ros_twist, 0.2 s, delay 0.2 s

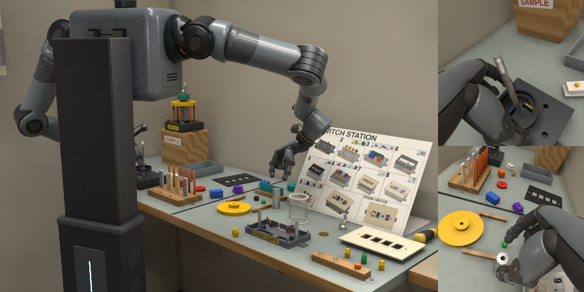R 414 -342 120, -33 14 -94, 56 83 -8, 23, tips 17 19 124, 26 74 125, 6 44 75, -13 40 67. L 479 258 74, 19 -31 -93, -78 -62 5, 44, tips 17 -5 123, 27 -88 125, 6 -45 63, -14 -43 56. Base. Camera -1152 -834 581, 89 41 -21, 42 -91 -1

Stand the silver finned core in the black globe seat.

right_twist: {linear: {x: 0.000, y: -0.001, z: -0.002}, angular: {x: 0.00, y: 0.00, z: 0.00}}
right_gripper: {position: 0.023}
right_thumb: {thumb_x: 0.000, thumb_y: 0.000, thumb_z: 0.000}
right_index: {index_x: 0.000, index_y: 0.000, index_z: 0.000}
right_middle: {middle_x: 0.000, middle_y: 0.000, middle_z: 0.000}
right_ring: {ring_x: 0.000, ring_y: 0.000, ring_z: 0.000}
left_twist: {linear: {x: 0.017, y: 0.076, z: 0.211}, angular: {x: 0.20, y: 0.12, z: 0.01}}
left_gripper: {position: 0.052}
left_thumb: {thumb_x: 0.000, thumb_y: 0.000, thumb_z: 0.000}
left_index: {index_x: 0.000, index_y: 0.000, index_z: 0.000}
left_middle: {middle_x: 0.000, middle_y: 0.000, middle_z: 0.016}
left_ring: {ring_x: 0.000, ring_y: 0.003, ring_z: 0.013}
cmd_vel: {linear: {x: 0.000, y: 0.000}, angular: {z: 0.00}}
